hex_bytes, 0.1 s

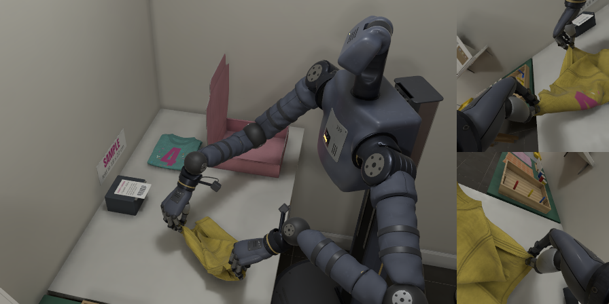R -157 1166 1045, 0 100 0, -64 0 -77, 0, tips 17 38 125, 22 53 127, 8 51 126, -13 47 122, -28 49 109. L 37 1103 836, -17 99 1, 98 17 -3, 0, tips 17 -39 124, 22 -53 126, 8 -50 125, -13 -47 122, -28 -49 109. Base. Camera 1264, 0 63 77, 100 0 0

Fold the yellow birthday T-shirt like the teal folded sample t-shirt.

7EA7DB7E08057F380DFFF800800800800800800800800800800800800800800800800800800800800800FE6800800800800800800800800800800800800800800800800800800
